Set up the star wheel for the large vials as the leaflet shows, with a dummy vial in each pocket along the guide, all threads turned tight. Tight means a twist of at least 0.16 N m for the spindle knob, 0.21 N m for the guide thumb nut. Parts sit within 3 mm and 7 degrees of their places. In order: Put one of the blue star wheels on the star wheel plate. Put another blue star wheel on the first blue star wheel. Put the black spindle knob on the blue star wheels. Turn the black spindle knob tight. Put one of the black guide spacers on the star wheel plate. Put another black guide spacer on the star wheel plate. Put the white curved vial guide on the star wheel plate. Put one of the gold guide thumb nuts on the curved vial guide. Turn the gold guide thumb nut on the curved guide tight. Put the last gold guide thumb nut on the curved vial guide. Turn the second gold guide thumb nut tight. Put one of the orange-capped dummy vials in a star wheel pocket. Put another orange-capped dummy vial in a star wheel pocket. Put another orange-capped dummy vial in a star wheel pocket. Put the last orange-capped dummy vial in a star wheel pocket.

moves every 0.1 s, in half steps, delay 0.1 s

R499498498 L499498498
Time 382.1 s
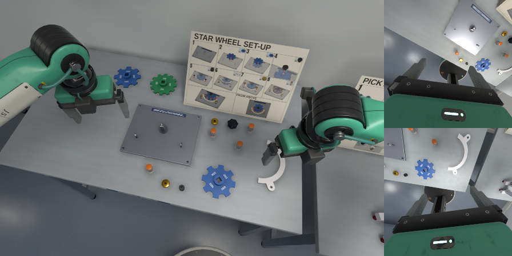C562 R554636304500600500599500514110e644595279 L438628328501600500599500514110e376585259

R499494498 L499494498
R501482497e499484503 L501482497e502486504
R501466497e499468503 L500466496e502468504
R500452496e499454503 L500452496e503454503
R498444496e496452502 L498444496e503452503
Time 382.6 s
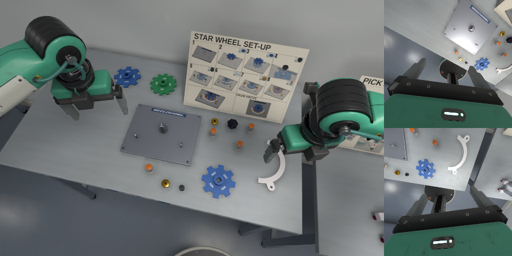C562 R554630304500600499599500514110e644589279 L438622328500600500599500514110e376578259

R499442498e497452503 L499442498e506454504
R499452498e497458503 L499452498e503458503
R499460498e499462503 L499460498e502462504
R499458498e499460503 L499456498e502460504
R501456497e499458503 L501454497e503458503
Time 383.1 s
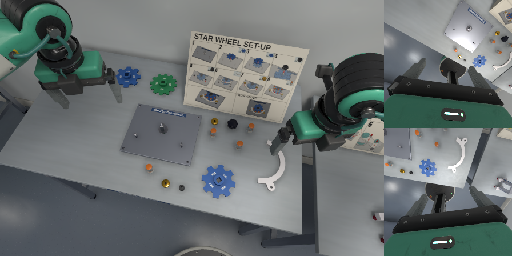C562 R554617304500600499599500514110e643577279 L437609328500600500599500514110e376567259

R500456496e499458503 L501456497e503458503
R500464496e499462503 L500466496e502462504
R499478498e499472503 L498478496e500474504
L499492498
hold
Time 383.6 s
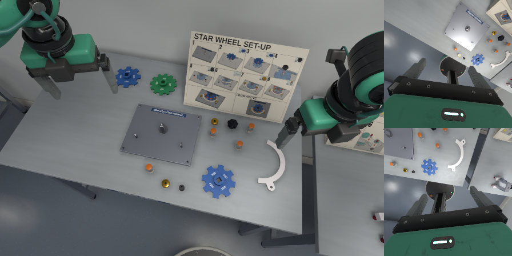C562 R554610304500600499599500514110e644569279 L437602328500600500599500514110e376558259

hold
hold
hold
B501502499
B505508494
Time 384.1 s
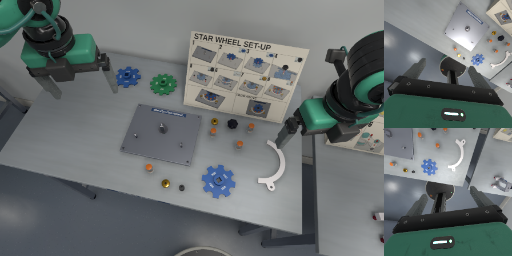C562 R554610304500600499599500514110e643569279 L438602328500600500599500514110e376558259

B511517488
L494502500 B517527482
B522535477
B527542471
B532548467
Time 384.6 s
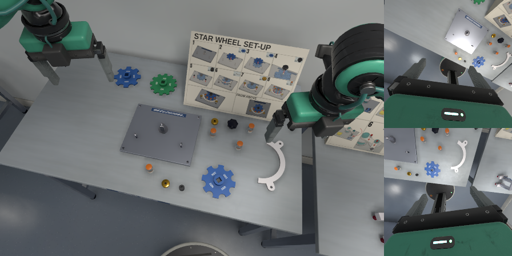C562 R546610308500600499600500507110e633569277 L432602341500600500600500507110e365559276

B535553464
B537555462
B537556461
B538557461
B537556461
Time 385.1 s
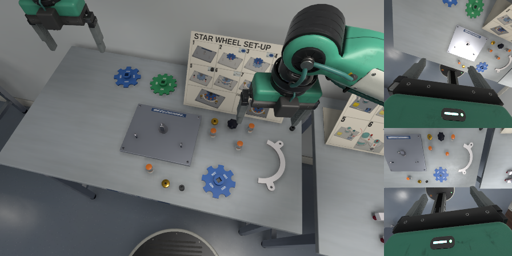C562 R532610318500600499600500493110e614569275 L423602367500600500600500493110e349558312

B535553463
B531548467
B527542471
B523536476
B518528481
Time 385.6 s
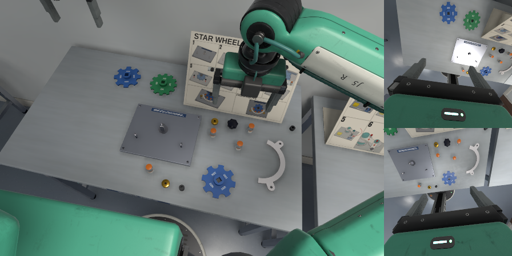C562 R521610329500600499598500481110e598569276 L418602390501600499598499481110e338558344

B512518487
B506509494
hold
hold
hold
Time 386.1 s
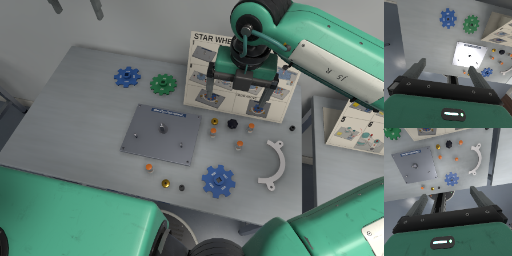C562 R519610330500600500598500479110e595569276 L418602394500600500598500479110e337558350

hold
hold
hold
hold
hold
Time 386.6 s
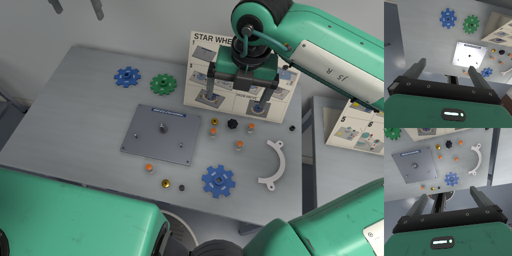C562 R519610331500600499598500479110e595569276 L418602394500600500598500479110e337558350

R499526487502500499460
R500558478502500499460
R500584470500500500460
R499596466500500500480
R498600464e512536482
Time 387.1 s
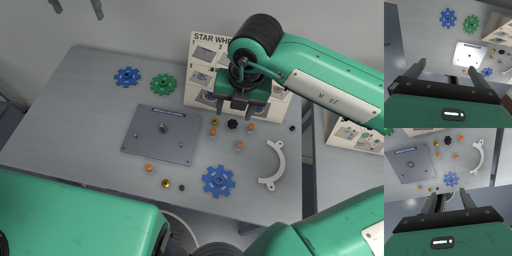C562 R519627325500600500598500479058e597577273 L418602394500600500598500479110e337558350

R498600464
R500600463
R499600461
R500598463
R498600464
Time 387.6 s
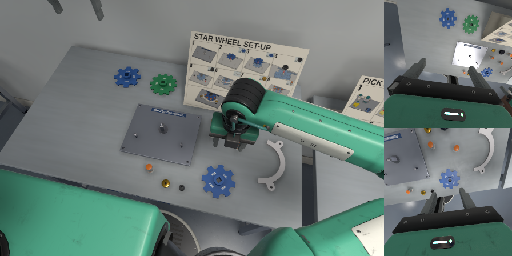C562 R519654316500600500598500479058e599588268 L418602394500600500598500479110e337558350

R498600464e500542494
R498600464e501538493
R500600468e498540496
R500600470e496542500
R500594478e492540508
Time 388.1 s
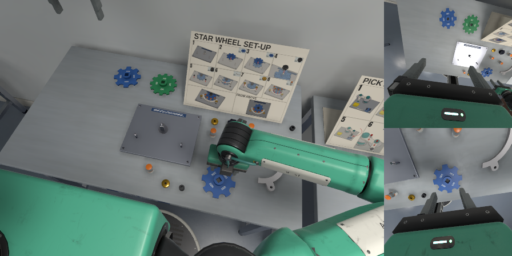C562 R519682308500600500598500479058e599599267 L418602394500600500598500479110e337558350

R499584487
R500564494
R500542496
R499520498
hold
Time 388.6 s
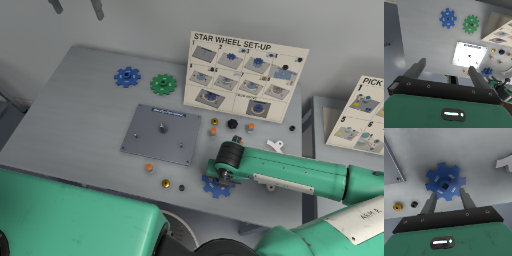C562 R519697306500600500598500479058e597606269 L418602394500600500598500479110e337558350

hold
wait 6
R497498497
hold
hold
R499498498
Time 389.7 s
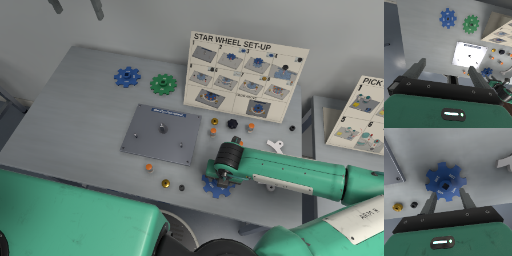C562 R519697306500600500598500478058e597606269 L418602394500600500598500479110e337558350

hold
R500500500
R499518507
R495536515
R496540510
R497532503
R500518500
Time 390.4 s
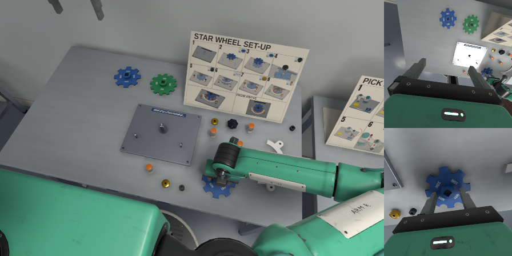C562 R519705309500600500598500478058e595610272 L418602394500600500598500479110e337558350

L498498496
hold
R499498498500500500460
R499498498500500500460
R499498498500500500460
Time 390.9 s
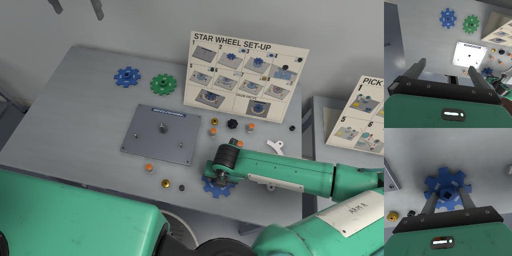C562 R519706309500600500598500478036e595610272 L418602394500600500598500479110e337558350

R499498498500500500464
hold
hold
R499468498 L499526509500494500460
R497434499 L501556523501486502460
R490408506502506499500 L501582534501480502460
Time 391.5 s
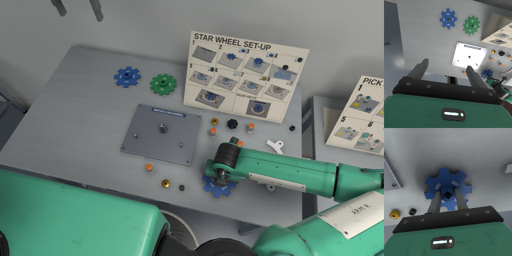C562 R519699309500600500598500478035e596608271 L419608397500600500599500484076e338561352

R480402515500512500500e502462514 L499592539502478499500
R459422537500524500500e484474554 L500598541502476499500
R436448559500532500500 L501598543502476499500
R422474574500534500500 L502598542500476500500e525538518
R419490577500532500500 L501598543500476500500
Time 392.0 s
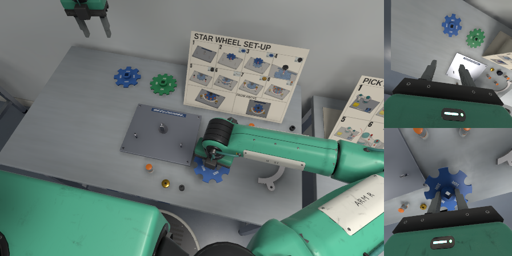C562 R506682320500600500590500457035e590604286 L419634408499600500600501505057e342572356

R419498575500530500500 L502596540502476499500
R419498575502530499500 L501596539502476499500
R419498575503532501500 L504596540502478499500
R419498575503532501500 L504596540502478499500
R421498574501532502500 L502598542502476499500
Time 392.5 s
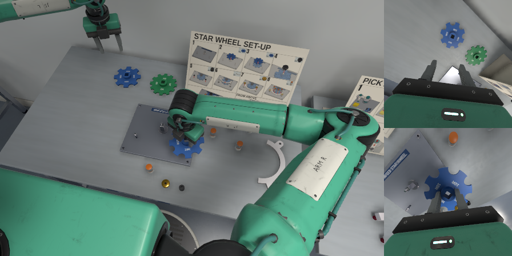C562 R485682341500600500574500433035e571610309 L420660419499600499596501527057e351585361

R422498574502530499500 L502598540502476499500
R427498569503528501500 L503598538502476499500
R435500562503524501500 L502596532502476499500
R455510543503518501500 L503592523502482499500
R477518523502512499500 L503584512502490499500e544550501
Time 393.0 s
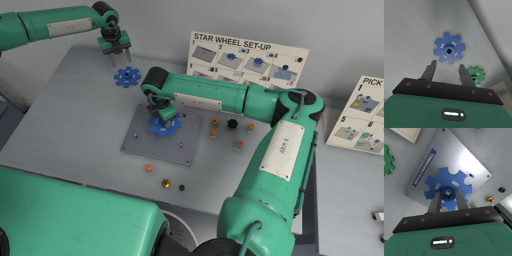C562 R466683358500600500556500417035e552613322 L420687429500600499589500546057e362601363

R494514507 L503562503
L504540498
R501498497501500502500 L501518497
hold
L499498498
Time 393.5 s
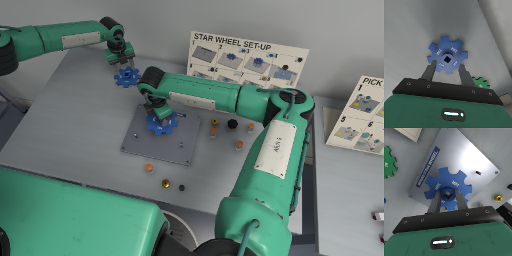C562 R465685359500600500554500416035e551615323 L420698430500600500588500547057e366606363

hold
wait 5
L500494496
hold
hold
hold
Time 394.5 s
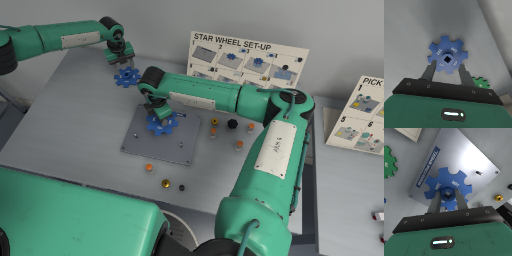C562 R465685359500600500554500416035e551615323 L420697430500600500588500547057e366606363

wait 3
R494510500
R486524504499498498500
R490532502
R496530500
R501522497
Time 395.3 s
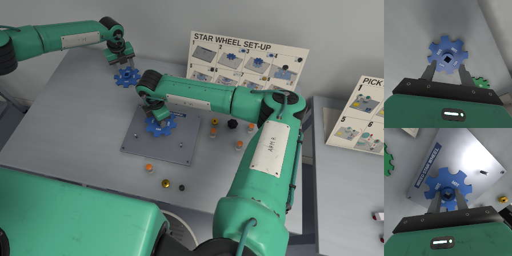C562 R463691360501600500555499416035e548618323 L420697430500600500588500547057e366606363

R501512497
R501508497
R501510497
R501512497
hold
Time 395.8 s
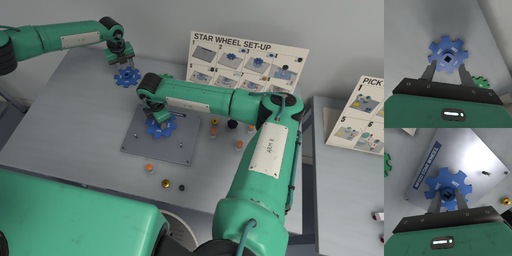C562 R463692360501600500555499416035e547619323 L420697430500600500588500547057e366606363

hold
R501506497501500502500
R501500497 L501498497
R501498497
hold
hold
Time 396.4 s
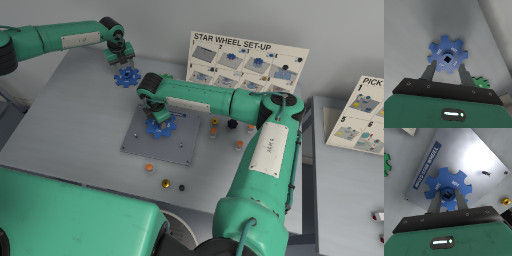C562 R463692360500600500555500416035e548619323 L420697430500600500588500547057e366606363

R501496497
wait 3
R499500498
R499504498
R501508497
R501512497
hold
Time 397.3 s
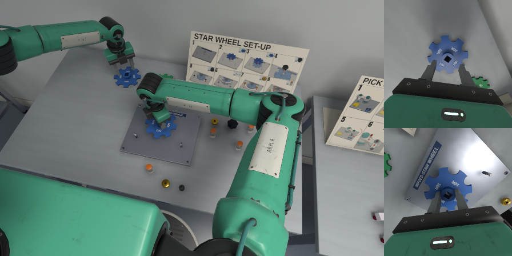C562 R463692360501600500555500416035e547619323 L420697430500600500588500547057e366606363

hold
R501508497
R501504497
R499504498
hold
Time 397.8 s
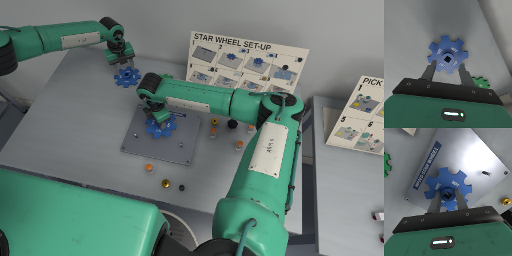C562 R463692360501600500555500416035e547619323 L421697430500600500588500547057e366606363

R498504496
hold
R500504496
R501504493
hold
R502504495
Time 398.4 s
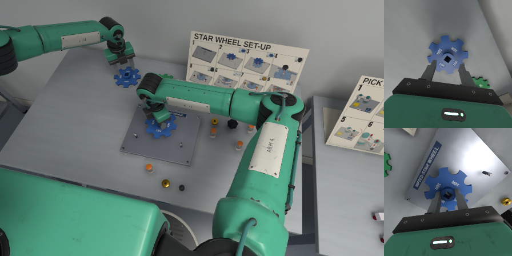C562 R463692360500600501555500416035e548619323 L420697430500600500588500547057e366606363

R503504497
R504504498
hold
R504504500500502500500
R503504501
R501504502
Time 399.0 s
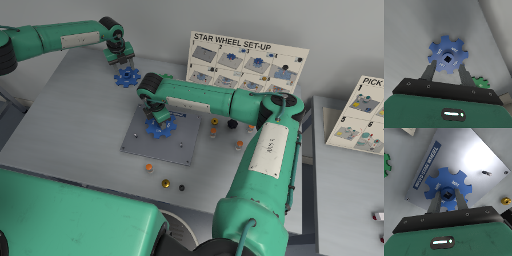C562 R463692360500600500554500416035e548619323 L420697430500600500588500547057e366606363

R497504499
hold
R498504494
hold
R499504492
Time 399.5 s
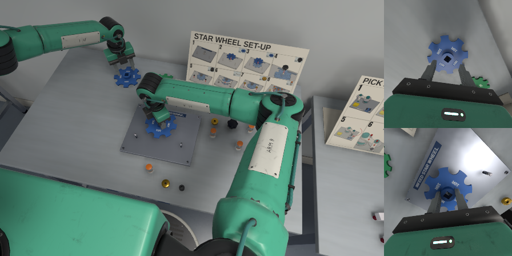C562 R463692361501600500554500416035e547619323 L421697430500600500588500547057e366606363

R501504491
R503504492
hold
R506504498
R506504500
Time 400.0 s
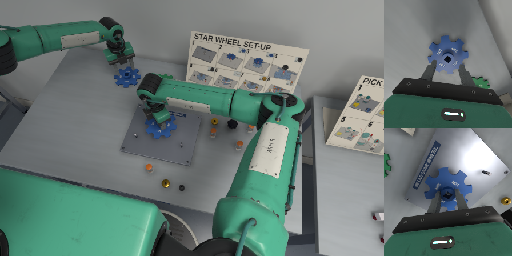C562 R463692360500600500554500416035e548619323 L420697430500600500588500547057e366606363

R505504502
R502504504
R499504503
R498504501
R498504496
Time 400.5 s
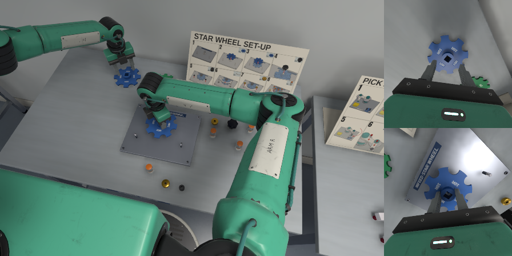C562 R464692361501600500554500416035e547619323 L421697430500600500588500547057e366606363

hold
R500508494
R500512494
hold
hold
hold
